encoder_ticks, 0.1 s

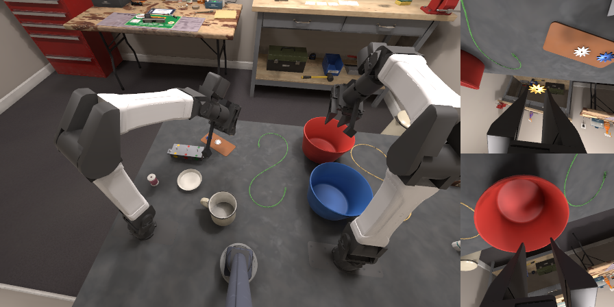R joints 1 17 76 67 83 5, 447 -270 164, 34 13 -93, 2 99 15, 42. L joints 29 3 113 22 85 4, 410 81 108, 54 -41 -73, 49 86 -12, 28. Camera -86 10 637, 60 8 -80, 14 -99 0
2055,2239,2911,2810,2987,2103,42,2383,2080,3333,2294,3014,2099,28

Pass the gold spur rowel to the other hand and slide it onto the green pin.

2064,2239,2914,2758,2926,2160,42,2377,2037,3383,2205,2989,2124,25
